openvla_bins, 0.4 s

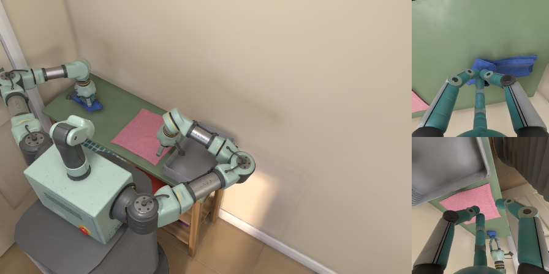R -171 33 1502, -26 38 89, -96 -2 -28, 24, tips 0 -10 147, 34 20 147, -9 5 146. L -562 -168 1753, -11 53 84, -98 -20 -1, 2, tips 0 8 147, 7 -5 148, -8 -5 147. Base. Camera 1388, 7 -61 -79

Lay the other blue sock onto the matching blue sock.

128 128 128 128 128 128 42 128 128 128 128 128 128 128 128 128 124 123 141 131 123 122 0 128 128 128 128 128 128 128 128 128 128 128 128
